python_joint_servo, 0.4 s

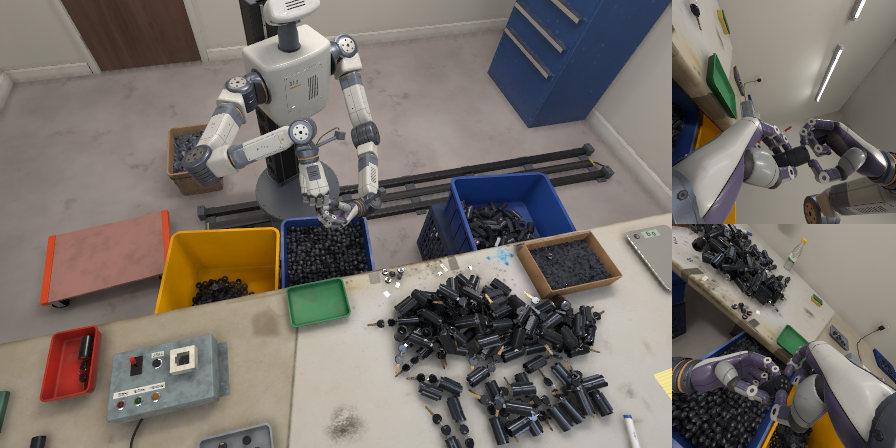R joints 89 51 -67 110 60 -102 70, 566 -252 918, 0 0 -100, 94 -35 0, 12, tips 17 27 107, 17 66 108, 7 44 70, -10 41 62, -21 40 56. L joints 51 -12 -47 43 153 -54 -1, 566 -243 887, -54 -63 56, -76 65 0, 21, tips 15 -31 126, 23 -68 125, 4 -67 124, -10 -36 101, -21 -38 54. Torso joints 487. Base. Camera 1117 -640 1808, -43 35 -83, 62 79 2
right.servo_j([1.561, 0.887, -1.165, 1.917, 1.053, -1.778, 1.216])
right.gripper.move(0.012)
right.move_thumb(0.017, 0.027, 0.107)
right.move_index(0.017, 0.066, 0.108)
right.move_middle(0.007, 0.044, 0.070)
right.move_ring(-0.010, 0.041, 0.062)
right.move_little(-0.021, 0.040, 0.056)
left.servo_j([0.892, -0.208, -0.829, 0.754, 2.678, -0.939, -0.016])
left.gripper.move(0.021)
left.move_thumb(0.015, -0.031, 0.126)
left.move_index(0.023, -0.068, 0.125)
left.move_middle(0.004, -0.067, 0.124)
left.move_ring(-0.010, -0.036, 0.101)
left.move_little(-0.021, -0.038, 0.054)
torso.move(0.487)
base.move(0.000, 0.000, 0.000)

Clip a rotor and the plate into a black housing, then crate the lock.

right.servo_j([1.563, 0.886, -1.163, 1.915, 1.056, -1.780, 1.216])
right.gripper.move(0.025)
right.move_thumb(0.016, 0.019, 0.107)
right.move_index(0.016, 0.075, 0.107)
right.move_middle(0.007, 0.044, 0.073)
right.move_ring(-0.010, 0.041, 0.064)
right.move_little(-0.021, 0.040, 0.058)
left.servo_j([0.891, -0.207, -0.829, 0.751, 2.678, -0.939, -0.017])
left.gripper.move(0.007)
left.move_thumb(0.017, -0.066, 0.112)
left.move_index(0.022, -0.052, 0.121)
left.move_middle(0.004, -0.053, 0.118)
left.move_little(-0.021, -0.037, 0.054)
